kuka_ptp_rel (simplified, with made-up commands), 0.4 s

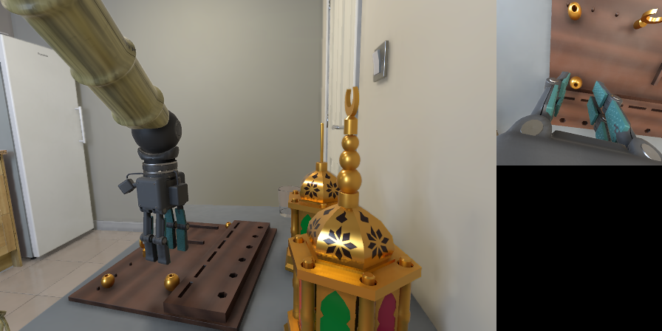R joints 127 38 41 123 -76 -56 -72, 610 -158 96, 0 0 -100, 63 78 0, 44. Torso joints 581. Base. Camera 637 -674 334, 27 95 -16, 96 -28 -3

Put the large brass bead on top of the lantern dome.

PTP_REL {A1 -1.92, A2 -0.94, A3 -1.65, A4 0.50, A5 -2.56, A6 2.41, A7 0.75}
